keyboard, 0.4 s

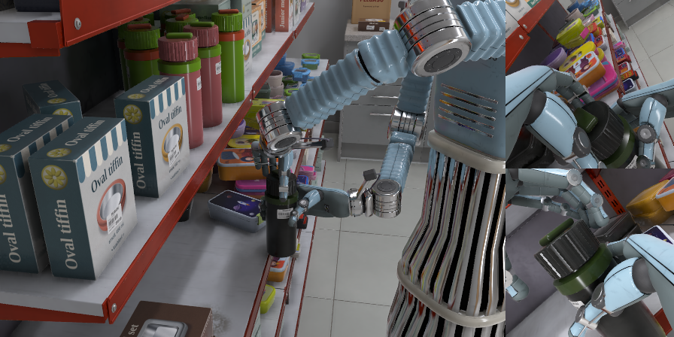R 53 583 1011, -65 20 -73, -75 -1 66, 65, tips 16 50 129, 25 130 127, 6 132 128, -11 135 123, -28 135 107. L 54 512 1028, 3 100 -3, 6 -4 -100, 102, tips 16 -30 127, 25 -149 128, 7 -148 127, -12 -148 123, -28 -151 106. Camera 695, -1 42 91, 100 1 0

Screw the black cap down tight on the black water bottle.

R> x15 L> d2 w2 k1 q39 j2 x1 thumb 0 -2 -1
